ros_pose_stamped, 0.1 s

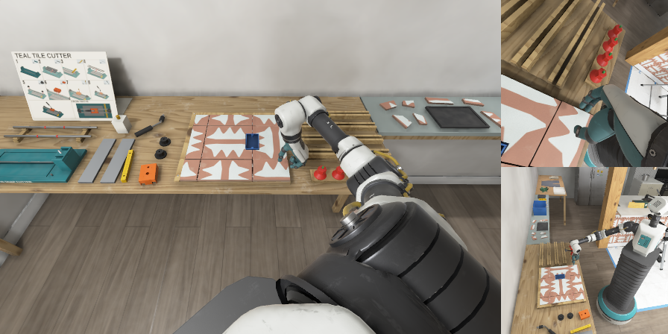R 396 -521 63, 31 25 -92, -68 -62 -39, 36, tips 15 21 125, 24 72 126, 7 72 125, -10 40 66, -21 39 59. Base. Head -40 50. Camera 50 -56 706, 49 -41 -77, -64 -77 0
pose: {position: {x: 0.3956, y: -0.5213, z: 0.0629}, orientation: {x: -0.895, y: 0.398, z: -0.093, w: 0.178}}
gripper: {position: 0.0359}
thumb: {thumb_x: 0.0148, thumb_y: 0.0213, thumb_z: 0.1246}
index: {index_x: 0.0238, index_y: 0.0721, index_z: 0.1257}
middle: {middle_x: 0.0065, middle_y: 0.0722, middle_z: 0.1254}
ring: {ring_x: -0.0097, ring_y: 0.0402, ring_z: 0.0658}
little: {little_x: -0.0215, little_y: 0.0394, little_z: 0.0592}
base: {forward: 0.0000, left: 0.0000, turn_left: 0.000}
head: {pan: -0.698, tilt: 0.871}

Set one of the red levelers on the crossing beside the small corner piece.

pose: {position: {x: 0.3905, y: -0.5273, z: 0.0430}, orientation: {x: -0.921, y: 0.341, z: -0.069, w: 0.175}}
gripper: {position: 0.0360}
thumb: {thumb_x: 0.0150, thumb_y: 0.0212, thumb_z: 0.1246}
index: {index_x: 0.0238, index_y: 0.0722, index_z: 0.1257}
middle: {middle_x: 0.0065, middle_y: 0.0723, middle_z: 0.1254}
ring: {ring_x: -0.0097, ring_y: 0.0404, ring_z: 0.0651}
little: {little_x: -0.0212, little_y: 0.0394, little_z: 0.0586}
base: {forward: 0.0001, left: 0.0000, turn_left: 0.000}
